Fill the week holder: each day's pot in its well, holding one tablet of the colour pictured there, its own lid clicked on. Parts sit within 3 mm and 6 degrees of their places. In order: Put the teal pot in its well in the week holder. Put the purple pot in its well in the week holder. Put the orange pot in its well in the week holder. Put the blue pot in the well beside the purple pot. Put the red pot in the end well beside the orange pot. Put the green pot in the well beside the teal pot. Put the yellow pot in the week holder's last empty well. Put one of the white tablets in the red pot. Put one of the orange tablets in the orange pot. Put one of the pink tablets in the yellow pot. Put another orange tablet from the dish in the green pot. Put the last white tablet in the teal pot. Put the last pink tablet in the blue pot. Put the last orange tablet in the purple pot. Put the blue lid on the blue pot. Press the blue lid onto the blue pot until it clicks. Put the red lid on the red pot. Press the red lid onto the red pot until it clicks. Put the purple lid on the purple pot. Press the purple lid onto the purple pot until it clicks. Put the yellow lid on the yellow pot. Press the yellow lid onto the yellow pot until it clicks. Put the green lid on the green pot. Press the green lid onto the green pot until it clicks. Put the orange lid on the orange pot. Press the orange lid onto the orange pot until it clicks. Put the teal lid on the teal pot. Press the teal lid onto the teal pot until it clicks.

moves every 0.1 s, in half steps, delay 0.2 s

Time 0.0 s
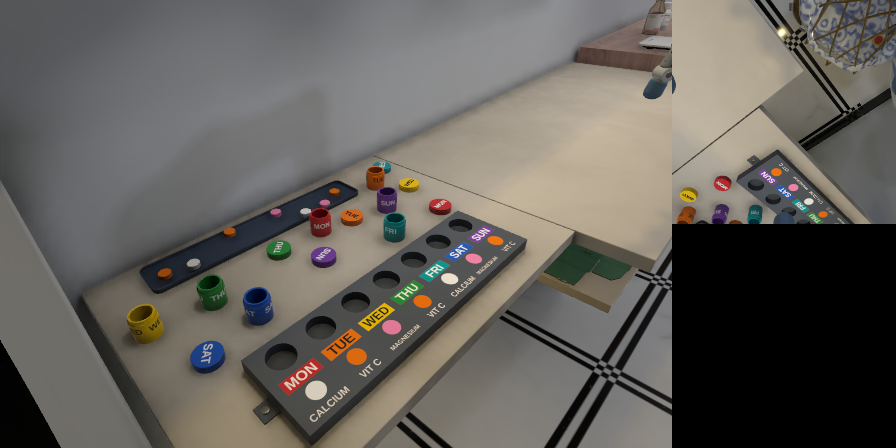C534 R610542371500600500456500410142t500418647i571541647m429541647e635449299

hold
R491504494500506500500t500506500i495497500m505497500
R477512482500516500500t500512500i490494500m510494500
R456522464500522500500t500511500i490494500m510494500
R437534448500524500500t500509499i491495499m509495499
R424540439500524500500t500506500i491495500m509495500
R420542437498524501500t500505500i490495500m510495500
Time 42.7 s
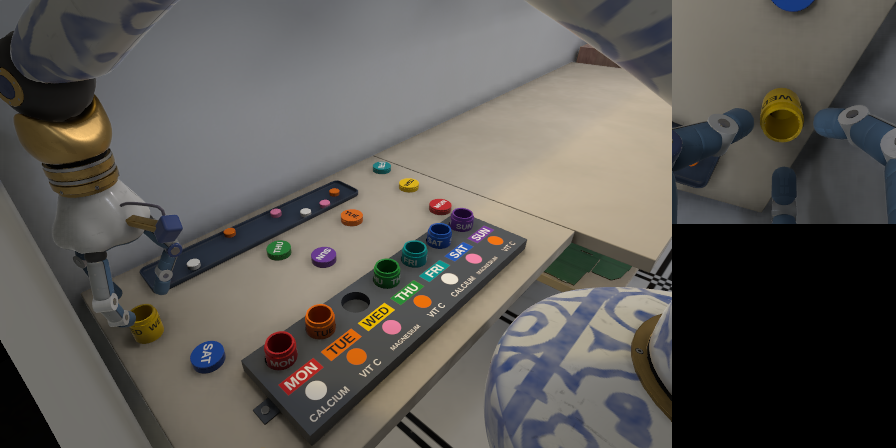C534 R434586336498600497421497438045t500469646i526515646m474515647e505488315

R501534502
R500534500t500502500i498499500m503498500
R500524500t500505500i496498500m505497500
R500514500
Rt500504500i496498500m505497500
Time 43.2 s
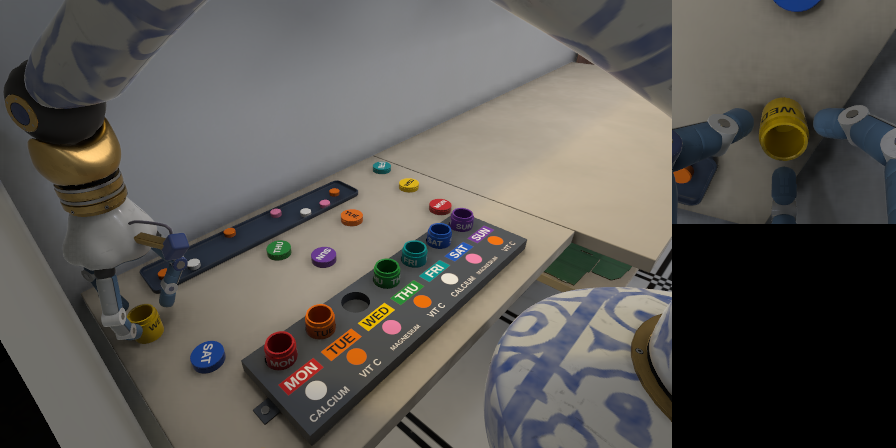C534 R434593336498600497421497439043t500470646i526515646m475515647e503491316

Rt500504500i496498500m505497500
R500500500t500504500i496498500m505497500
Rt500505500i496498500m502499500
R502496499t500504498i495497498m506497497
R504482500500502500500t500508496i489493494m512493493
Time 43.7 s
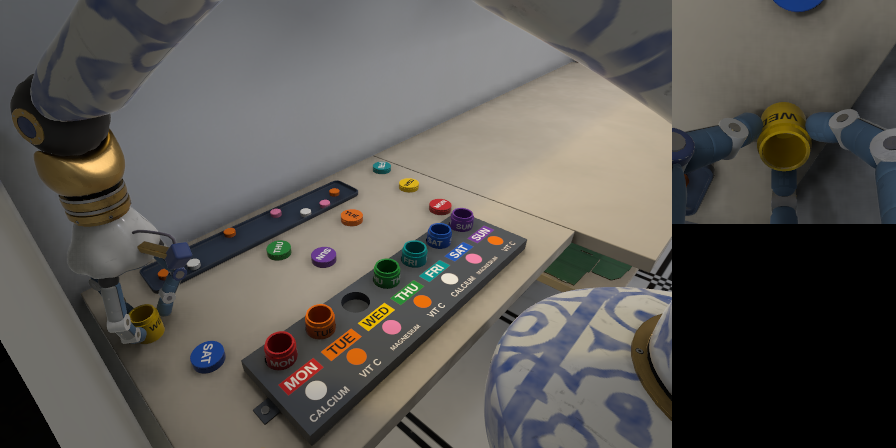C534 R434594336498600497421496439031t500476647i521512647m481511647e503491316

R510464501500504500500t500512494i484490491m518490490
R533448503500508500500m516491492
R557442504500512500500i485492493
R582456507500516500500
R598478509500518500500e557434486
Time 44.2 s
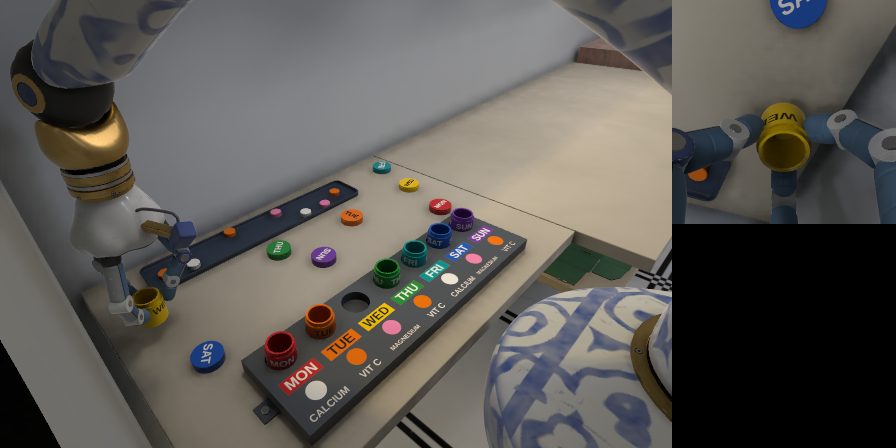C534 R438586337497600498419496442028t500477646i520511646m482510646e507486315

R604494508499520498500
R606498507499522498500
R607500509499522498500
R607500509499522498500
R607500509501522497500
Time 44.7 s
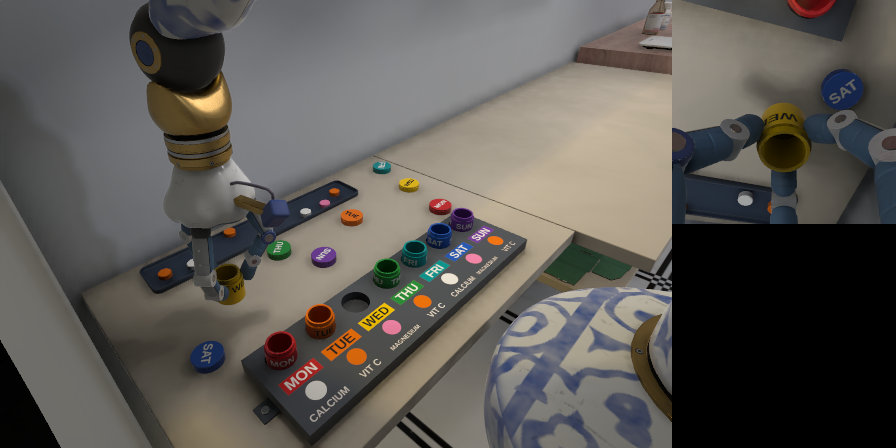C534 R464581339496600498410496457028t500477646i520511646m482510646e522468312

R604500508501520497500
R600506508499516498500
R590512508499512498500
R567522505499510498500
R540526503
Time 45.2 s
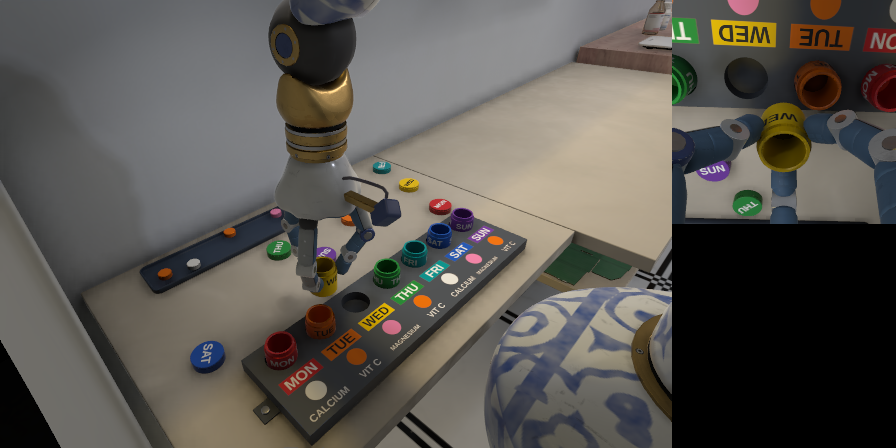C534 R494582342496600499403496475028t500477646i520511646m482510646e539458311

R515518502
R504506500
hold
R500500500
hold
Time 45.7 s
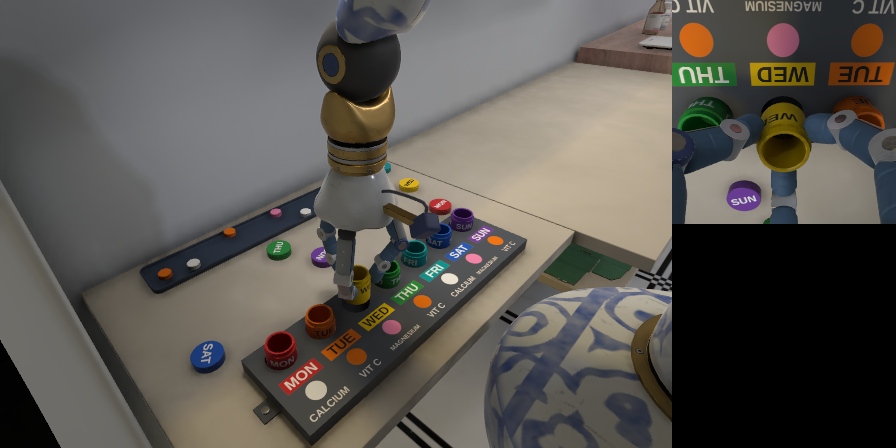C534 R500586342497600499403496477028t500477646i520511646m482510646e540458312

R498508501
R498514501
R498516501
R500516500
R500518500
R501518502t500509497i488493495m511493495
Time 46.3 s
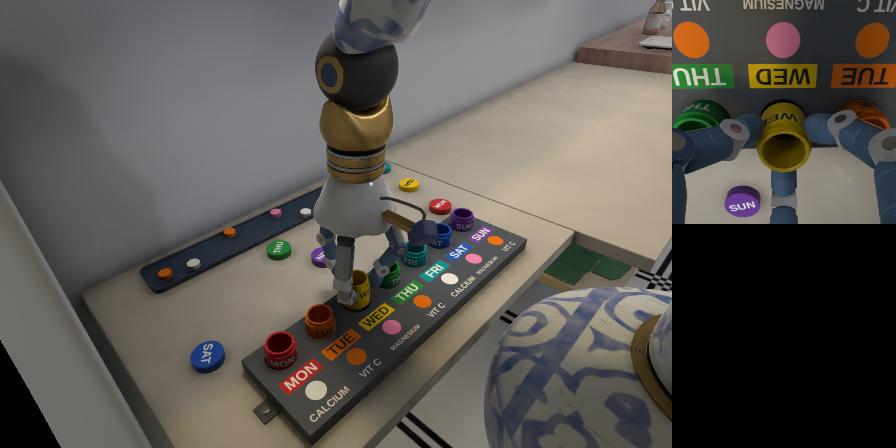C534 R499589342497600499403496477028t500477646i520511646m482510646e537460314

R501514502t500503499i496498499m504498499
R500508500t500499500i501500500m500501500
R500504500t500499500i501501500m499501500
Rt500498500i501501500m499501500
Rt500498500i502501500m498501500
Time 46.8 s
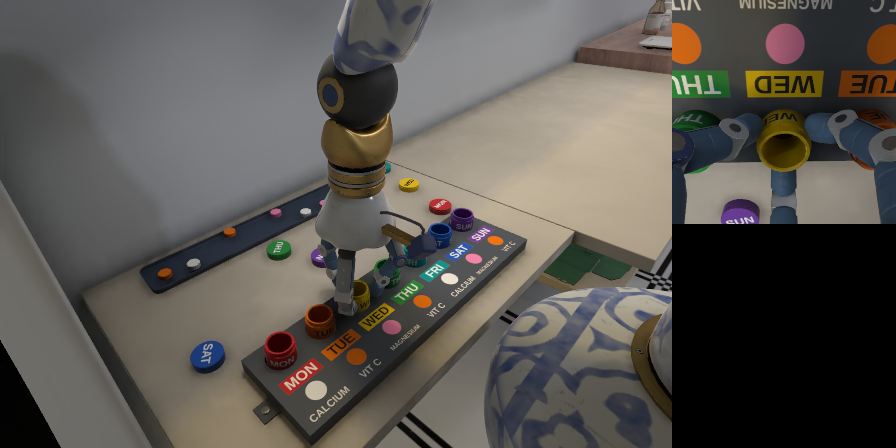C534 R499593342497600499403496477031t500476646i521512646m481511647e535461316

Rt500497500i503501500m497501500
Ri502501500m497502500
R500496500m497502500
R500480500t500499500i501501500m497502500
R500464500
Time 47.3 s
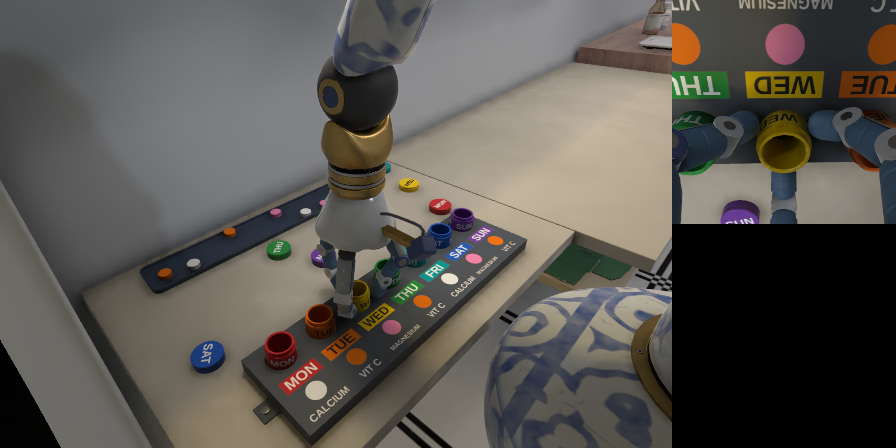C534 R499593342497600499403496477038t500472646i524514646m477513647e535461316

R502456499
R500456500
R500472500
hold
hold
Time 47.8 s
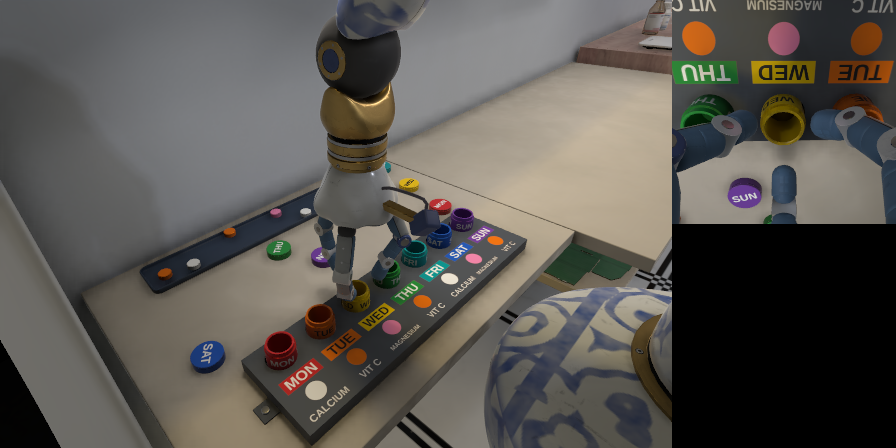C534 R499584342496600499403496477041t500472646i525514646m475515647e541457312

hold
Rt500499500i501500500
Rt500492503i507504503m493504503
Rt500478505i522512505m479512505
Rt500461503i533519502m464521502
Rt500459498i538522497m462522497
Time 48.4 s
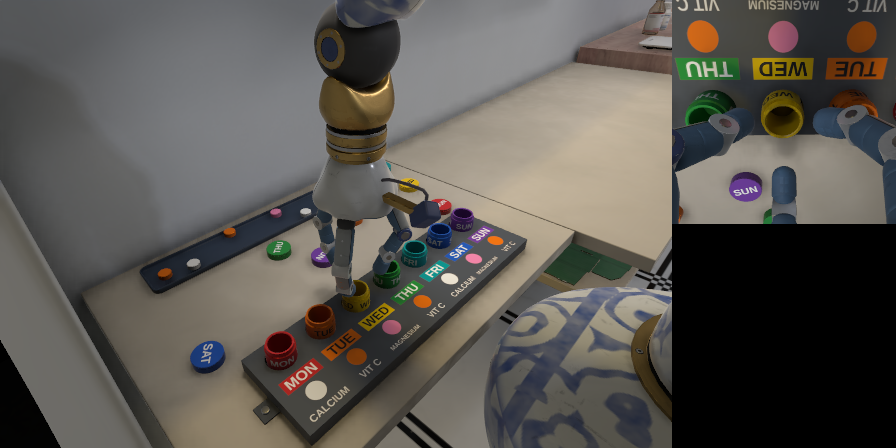C534 R499583342497600499403496477050t500467648i529516648m471517648e542457311

Rt500470495
Rt500485496i515509496
Rt500493498
Rm498501499
Rt500499500
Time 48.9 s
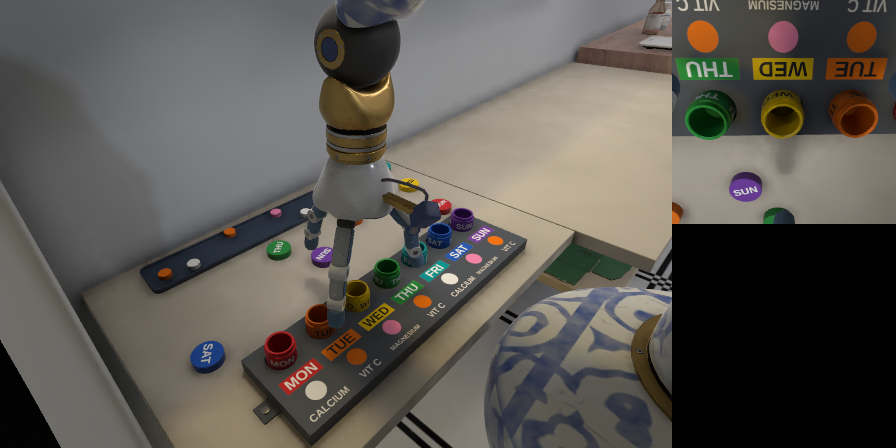C534 R499583342497600499403496477142t500419647i570540647m430540647e542457311

R497498499t500506500i498499500m502499500
R484494505500498500500t500513500i493496500m507496500
R468488513502494499500t500512500i490494500m510494500
R442490527502488499500t500509500i490495500m509495500
R417494538502484499500t500506500i491495500m509495500
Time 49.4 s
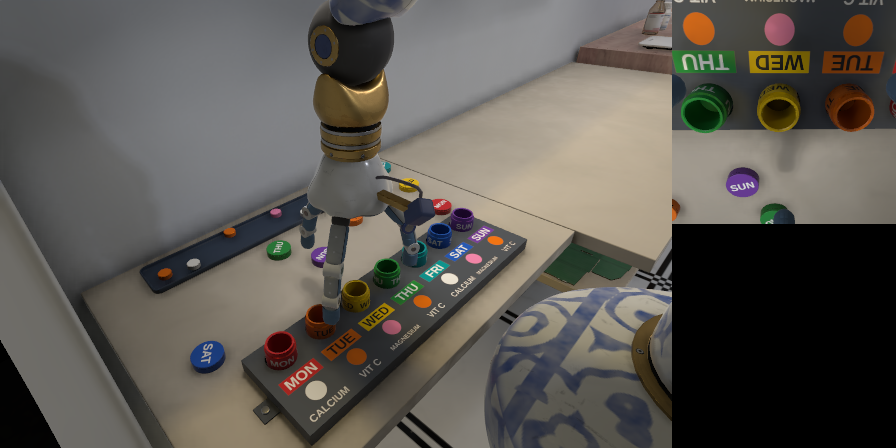C534 R497582343497600499403497476134t500427647i566538647m434538647e541457311

R403498544500478500500t500505500i491495500m509495500e438540525
R400498544502474499500t500505500i491494500m509495500
R399502542502470499500t500505500i491494500m509495500
R399506542502470499500t500506500i490494500m509495500
R399512547503470501500t500507500i490495500m509494500
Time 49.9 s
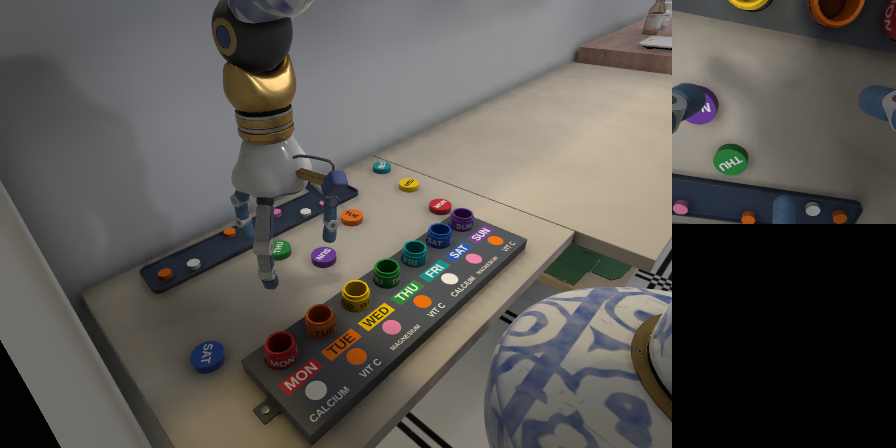C534 R474581353499600499409499458105t500437647i551529647m448530647e528465316

R400518544503472501500t500508500i490495499m509494500
R403526542503476501500t500508500i490494494m510494496
R410530537501480502500t500508500i490494490m510494491
R432530531501484502500t500508500i489494488m511494488
R454526521501490502500t500511494i490494491m510495489
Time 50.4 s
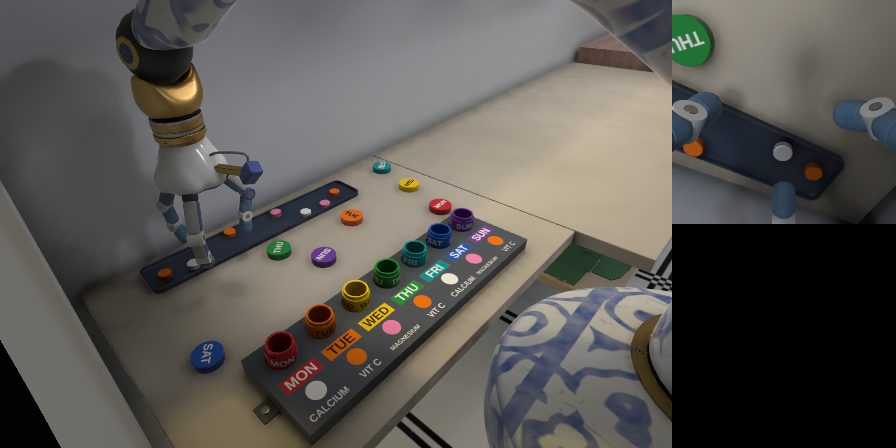C534 R448586364501600500422500437074t500449647i536521644m463521645e512485326

R478516509t500512490i491495495m510495494
Rt500511488i492495498m509495497
Rt500512491m505497499
Rt500509495m504498500
Rt500507498
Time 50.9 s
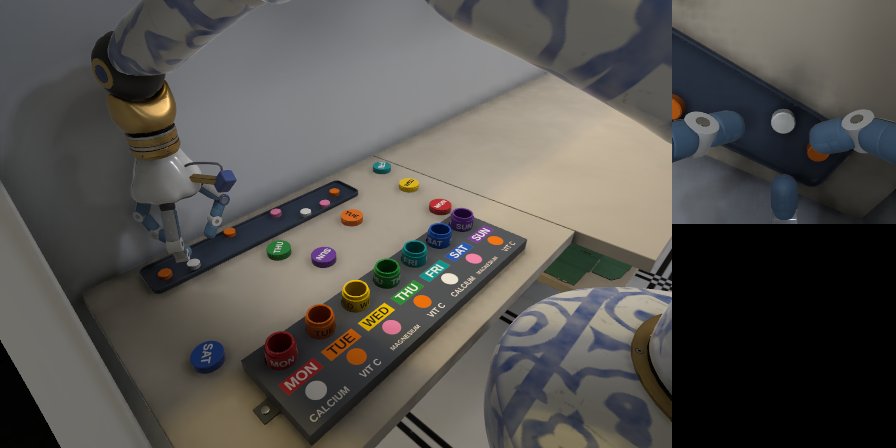C534 R439590367500600500426500432038t500468635i521512633m479512633e505498330

Rt500505499m501499500
Rt500504500
Rt500495501i498499499m502498498
Rt500502500i500500501m500500499
Ri500500501m500500501
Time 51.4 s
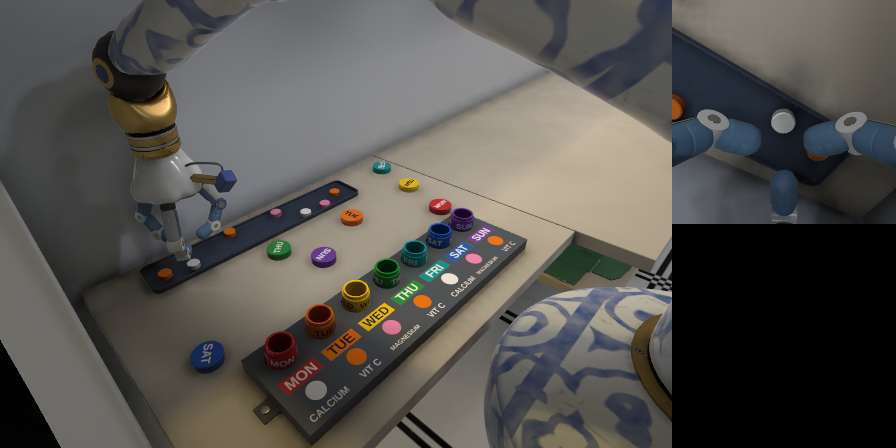C534 R439590367500600500426500432030t500475633i519511632m481511632e505498330

Ri501501500m499501501
hold
R498502501500498500500
R499514503500492500500
R499530503500486500500
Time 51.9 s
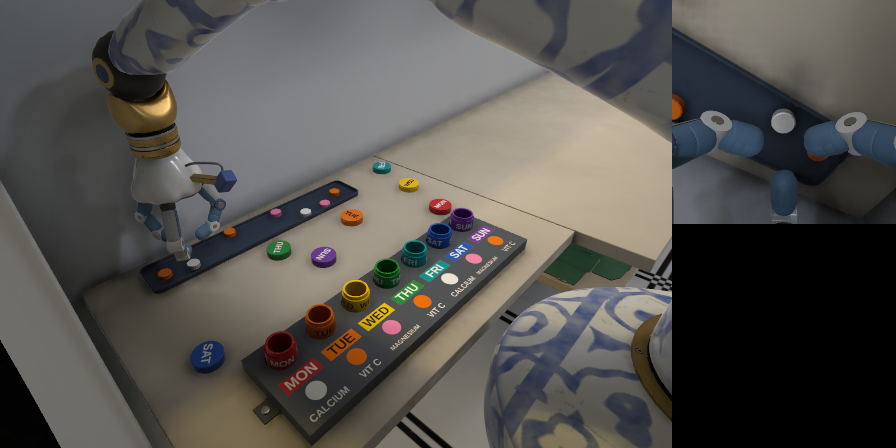C534 R439590368500600500426500432029t500478633i519511632m481511633e505498330

R501538502502486499500
R500540500502490499500t500502500i498499500m503498500
R500530500500496500500t500504500i496498500m504497500
R500518500t500504500m504497500
Rt500504500i496498500m505497500
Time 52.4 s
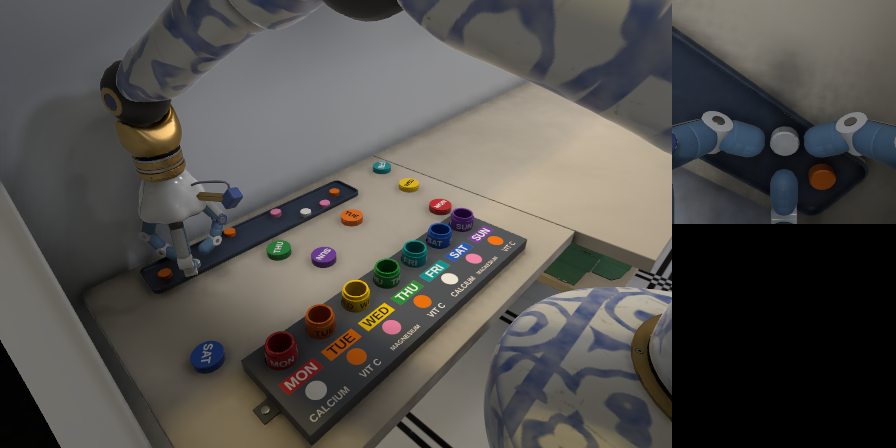C534 R439599368500600501433501426027t500479633i519511632m482511633e504502331

R500502500t500504500i497498501m505498500
Rt500504500i497498501m505498500
Rt500504500i497498501m505497500
Rt500500499i500499500m501499499
R502500499t500501498i497498497m503498496
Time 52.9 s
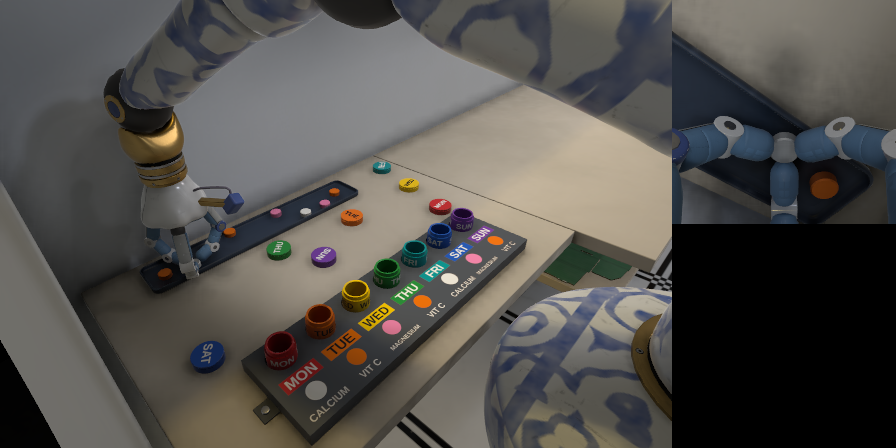C534 R439600368500600500433500426014t500485633i514508632m488507633e504503332

R502494499t500502497i496497496m504498496
R502476496500504500500t500503498i496498497
R510460489500508500500m503498498
R528452469500514500500
R544450446500520500500
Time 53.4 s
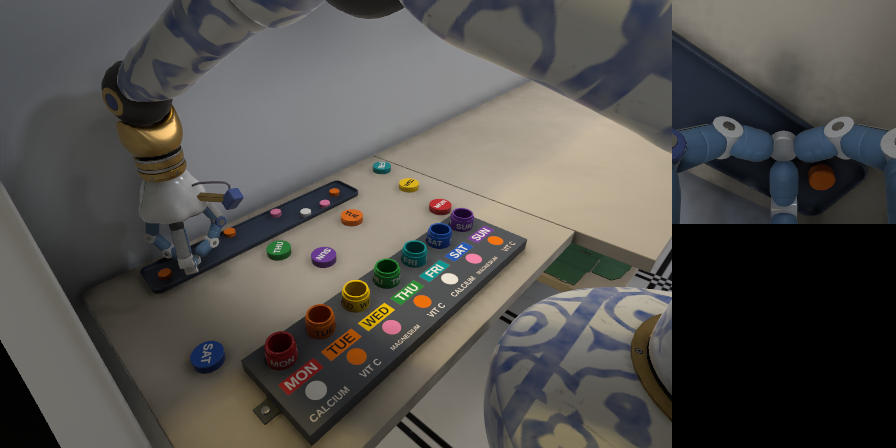C534 R440596367500600500431500428014t500484632i513508632m489507632e505499331

R558458431500526500500
R564472422500532500500e537418442
R568486417499536498500e534430438
R568494417499536498500e535440443
R568498417497534499500e536448449
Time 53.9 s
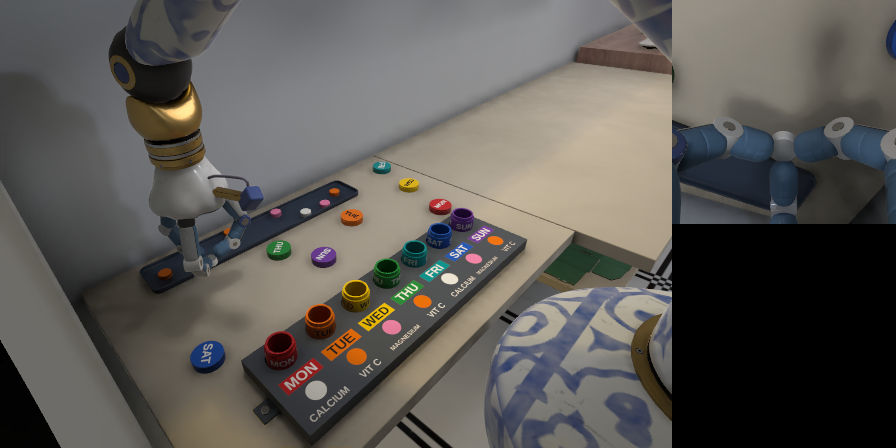C534 R453587351499600501417500444014t500484632i513508632m488507632e513481321

R568502417497534499500
R567504418499530498500
R563504423499524498500
R550502440499516498500
R535502457499510498500
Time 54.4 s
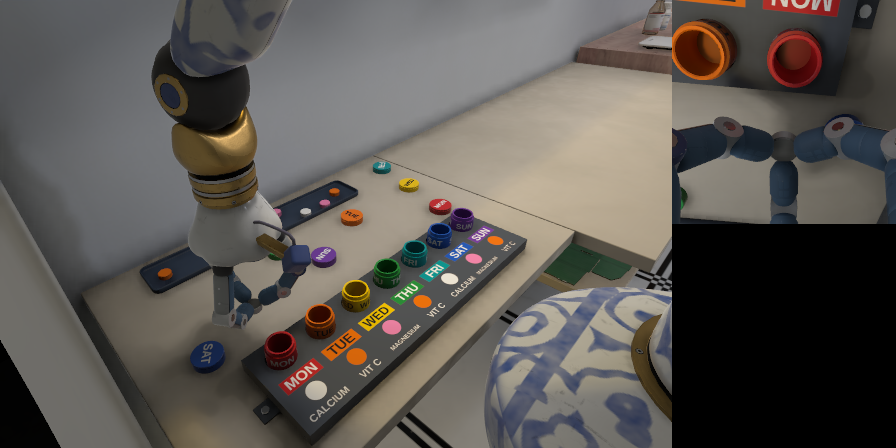C534 R471587329499600501404500471014t500484632i513508632m488507632e523467307

R517502478
hold
R500500500
hold
R500502500i497497497m503498499
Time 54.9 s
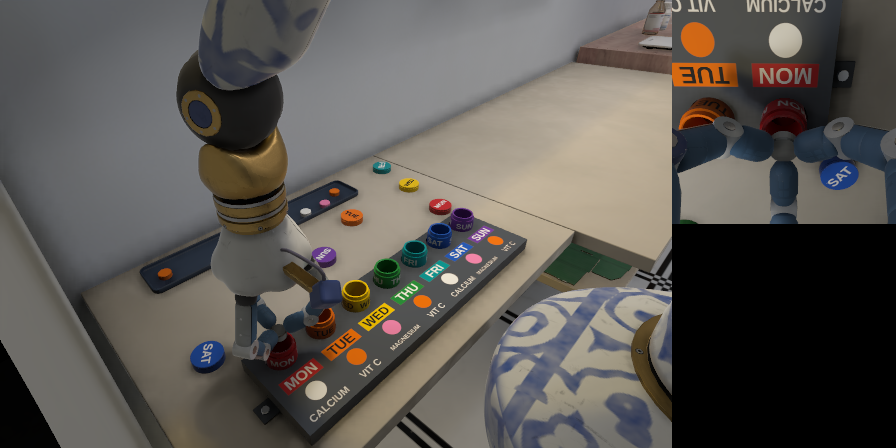C534 R478588322500600500403500477014t500484632i513508632m488507632e527463302

R501510502
R499516503t500502499i497497498m502499499
R499516503t500501499i499499499m501500499
R500510500t500499500i500501500m500500499
R500504500t500498500i501501500m499501499
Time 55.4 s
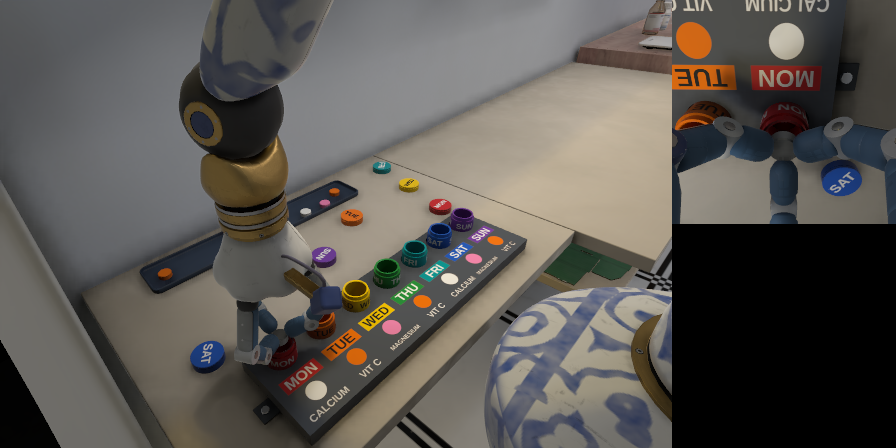C534 R478590322500600500403500477014t500484632i513507631m488507633e526464302

Rt500497500i502502500m498501500
Rt500495500i505503500m493504500
Ri505503501
hold
Rm497502501
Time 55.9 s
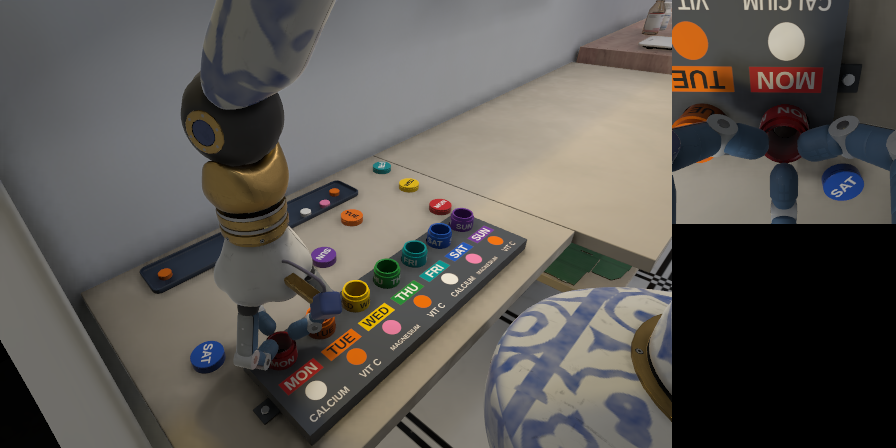C534 R478591322500600500403500477022t500480632i516510631m485509632e525465303

R498496504500498500500t500499501
R489488512500492500500
R473482524500484500500
R449482544500476500500
R431488560500470500500
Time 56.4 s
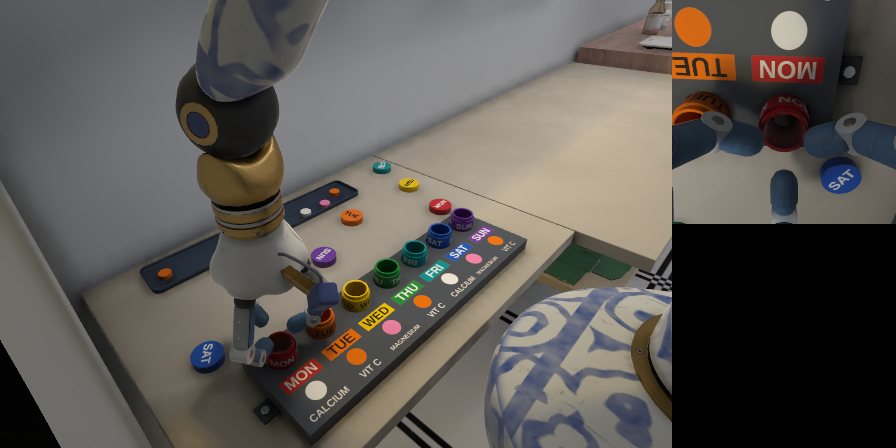C534 R475589325500600500404500471028t500477633i519511632m481511633e525465304

R422492568500464500500
R420496569500464500500
R420500569501462502500
R420506569501462502500
R420510569501462502500e454570540
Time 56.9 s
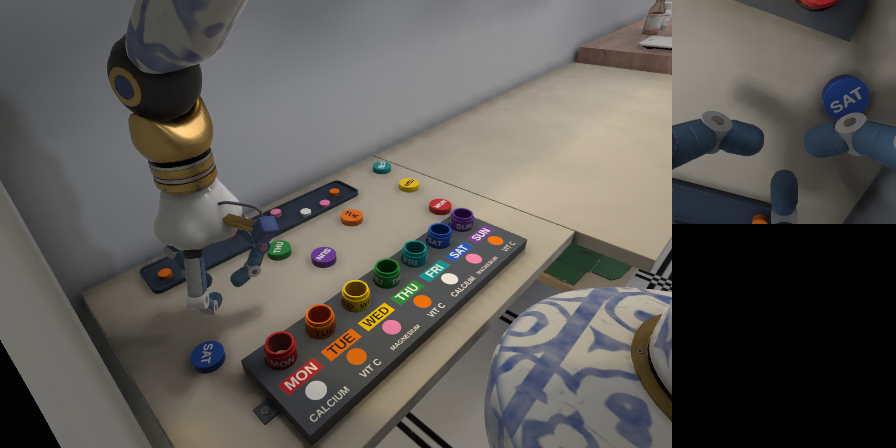C534 R457587340501600500416501446028t500477633i519511632m481511633e517473313

R421514566501464502500
R424520564501466502500
R433524559501470502500
R449522544501476502500
R468516525501484502500
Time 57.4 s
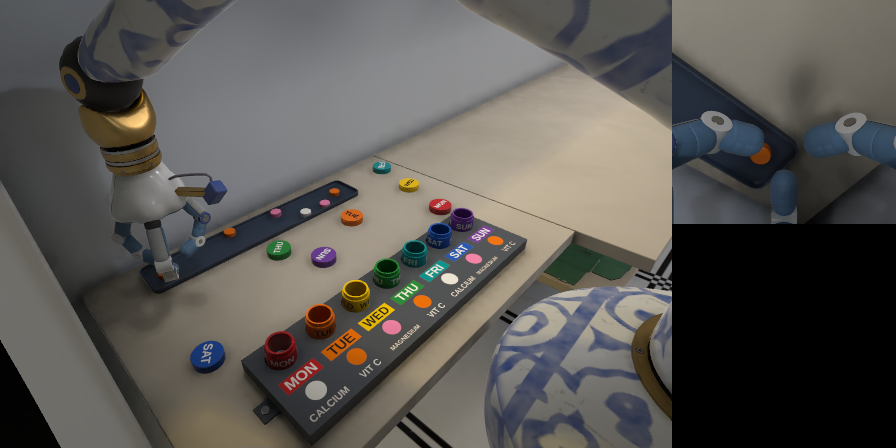C534 R434591359501600500440500420029t500477633i519511632m481511633e503499327

R485508510501492502500
hold
hold
R500500500
R500504500501496502500
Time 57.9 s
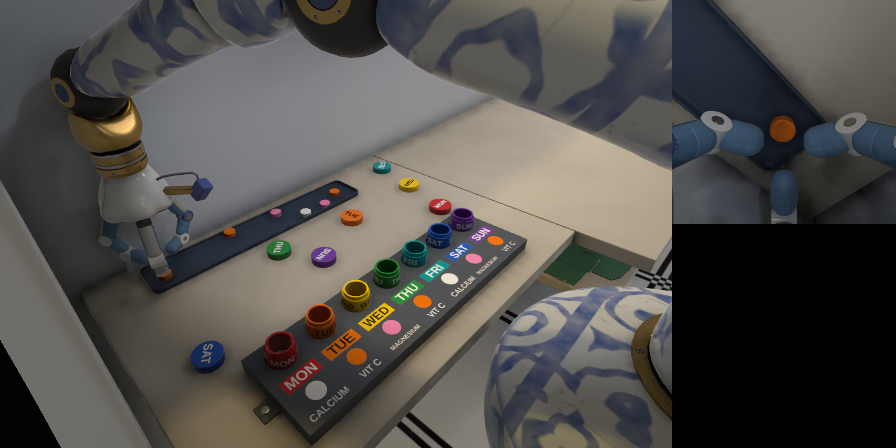C534 R430593362501600500447500415029t500477633i519511632m481511633e501507329

R501514502500490500500
R499522503500486500500
R499528503500488500500
R500526500t500505500i497498501m504498500
R500518500500498500500t500506500m504497500
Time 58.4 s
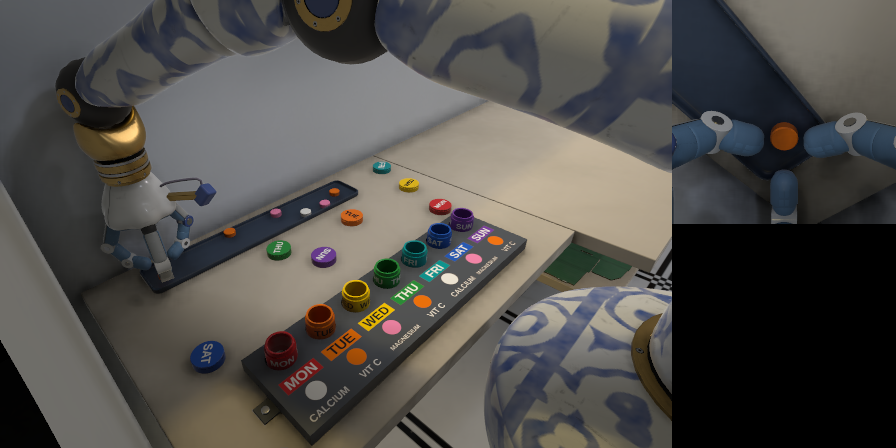C534 R430597363500600500453500412029t500477633i519511632m481511633e500509329

R500510500i496497500m504497500
Rt500504500i495497500m504497500
Rt500504500i496497500m505498500
Rt500504500i496498500m505498500
Rt500500499i499499499m502499499
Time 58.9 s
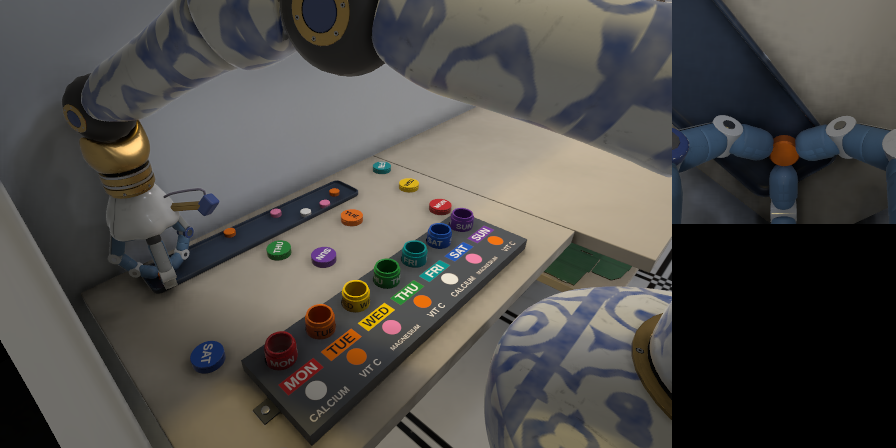C534 R430600363500600500455500411015t500485633i514508633m486508633e500511330

R500500500t500502497i496498496m504497496
R500496500i495497496
R502488499500502500500
R506474499500508500500i496498498
R516460492500516500500
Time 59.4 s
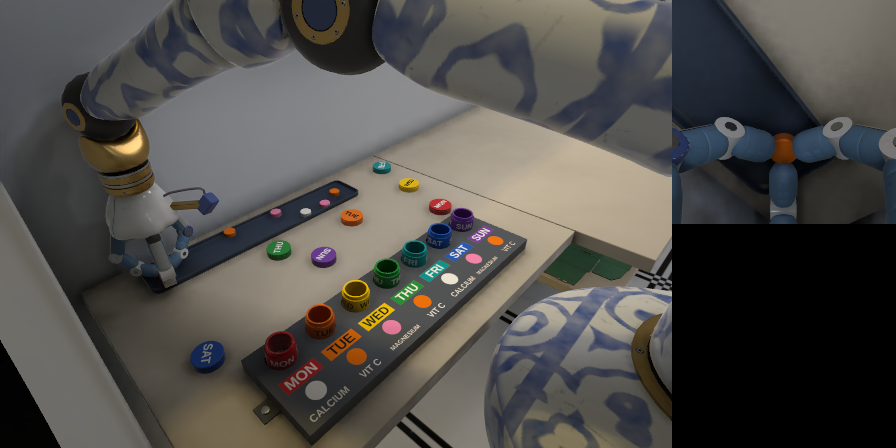C534 R430599363500600500454500411014t500485632i513507632m487507632e500510330

R539452480500524500500
R561450466500528500500
R576460459500532500500
R583474455500534500500
R588488452497536499500
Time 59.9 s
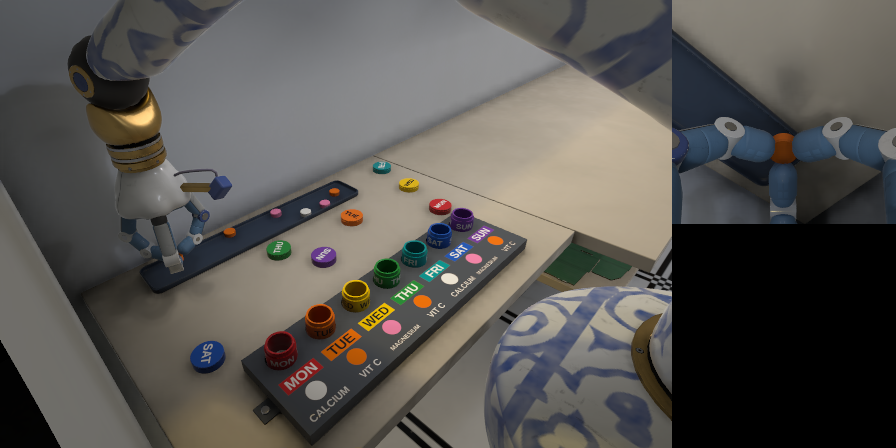C534 R442588357499600501436500423014t500485632i513507632m487507632e508489325

R590494451497538499500
R591498453499538498500e542440457
R590500451499538498500
R590502451499538498500
R589504454499534498500
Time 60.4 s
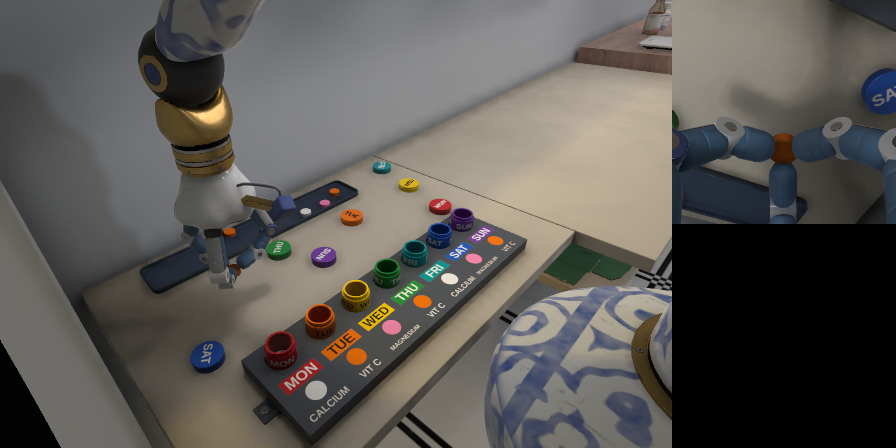C534 R463586345499600501416500446014t500485632i513507632m487507632e518473317

R586504453499530498500
R578504458499528498500
R558502468499522498500
R535502480499516498500
R515502490
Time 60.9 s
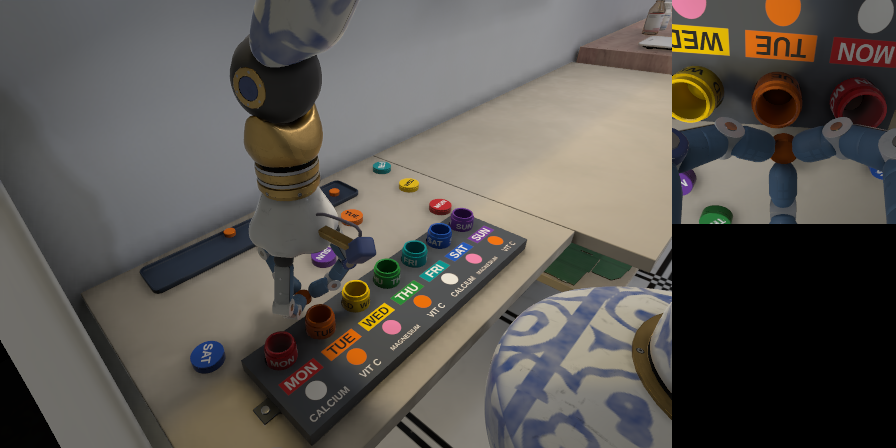C534 R486587334499600501404499473014t500485632i513507632m487507632e530462308

hold
hold
R500510500
R500518500t500501499i497498498m503499498
R498516501i499499500m501500500
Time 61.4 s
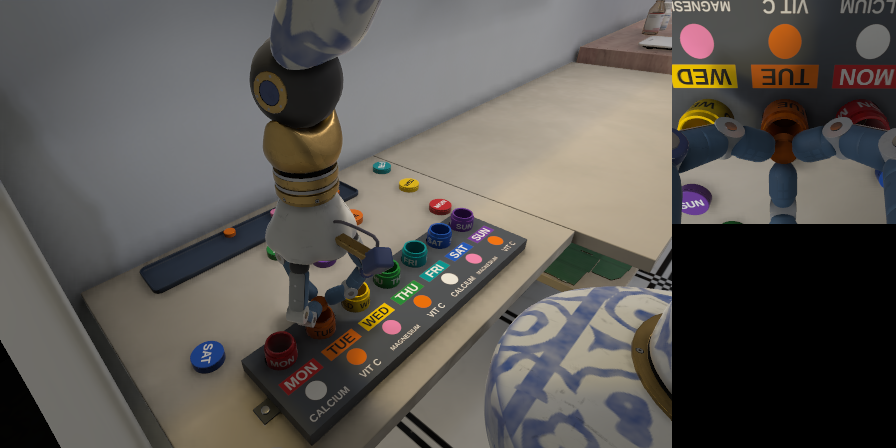C534 R489588332500600500403500478014t500485632i513507632m487507632e532461307

R500510500t500499500i501500500m499500500
Ri501501500m498501500
Rt500497500i502502500
Rt500494500i506504500m494504500
hold
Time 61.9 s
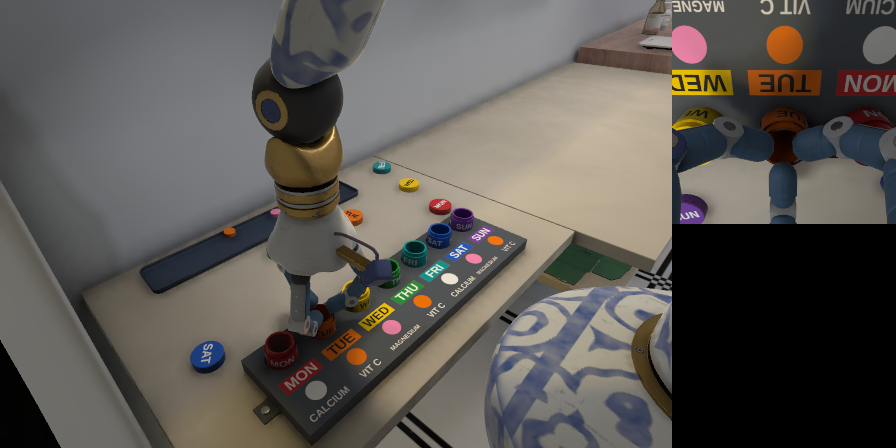C534 R489591332500600500403500478015t500484632i514507632m486507632e530462308

hold
R497490514500512500500
R490482530501524502500
R483482556499530503500
R474486580499534503500
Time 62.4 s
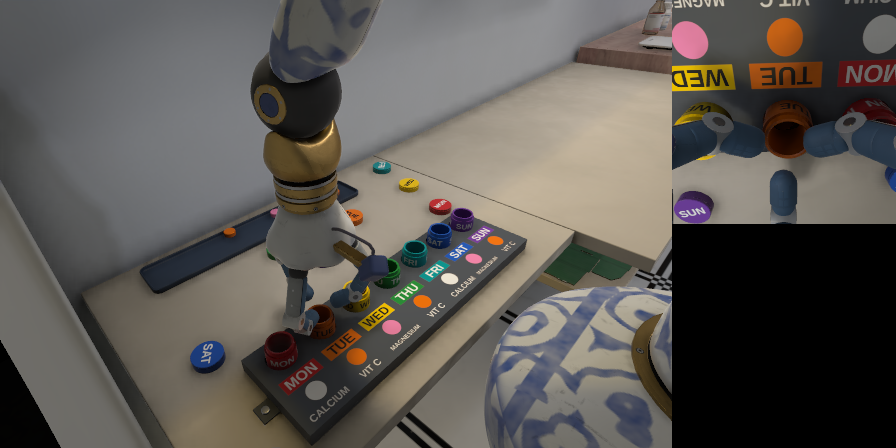C534 R488590334500600500401500483028t500478632i519511632m481511632e530462308

R472490595501536502500
R472494598502538503500
R471498601502538503500
R469502602502538503500e466540536
R468504600502540503500
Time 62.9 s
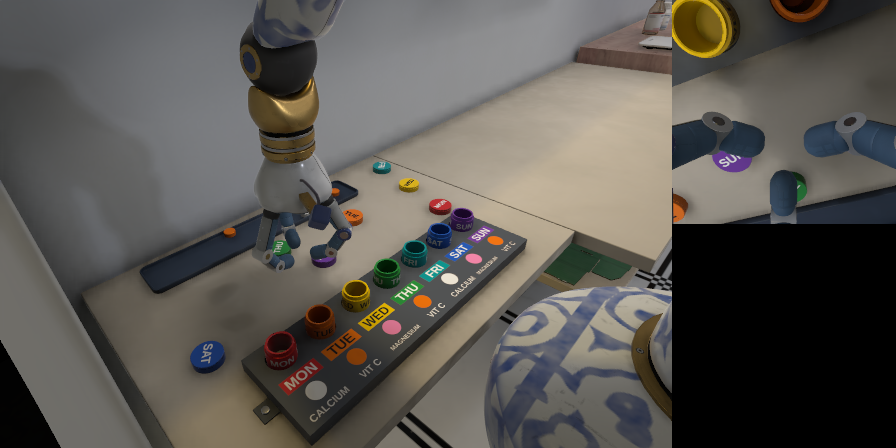C534 R481587356498600501401498516028t500478632i519511632m481511632e526466315

R469506597502540503500
R470508599502538503500
R472512598503538505500
R471516594503536505500
R473518588502534503500
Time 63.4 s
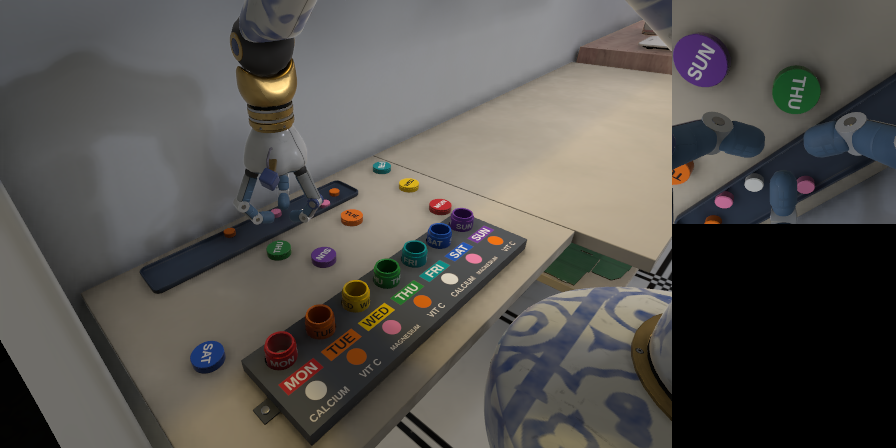C534 R472589383497600502413496550028t500478632i519511632m481511632e517479327

R478518570502532503500
R485516547502528503500
R492510521504516502500
R497504507
hold
